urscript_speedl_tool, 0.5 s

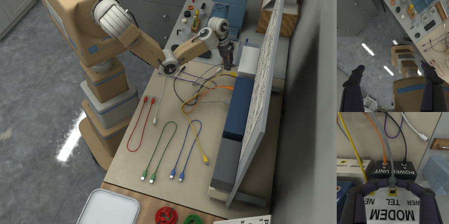R 270 1017 966, 35 93 -11, 30 0 95, 9, tips 0 -14 130, 0 12 130. L -208 620 1438, 0 100 0, 57 0 -82, 126, tips 0 75 146, 0 -74 147. Base. Camera 1177, -2 82 57, 100 3 0

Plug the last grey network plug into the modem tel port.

speedl(in_tool([-0.013, 0.004, 0.007, -0.04, -0.03, 0.00]), a=5) # right
rq_move(255) # right
set_thumb([0.000, 0.000, 0.000]) # right
set_index([0.000, 0.000, 0.000]) # right
speedl(in_tool([0.001, 0.000, 0.000, 0.00, 0.00, 0.00]), a=5) # left
rq_move(0) # left
set_thumb([0.000, 0.000, 0.000]) # left
set_index([0.000, 0.000, 0.000]) # left
set_base([0.000, 0.000, 0.000])
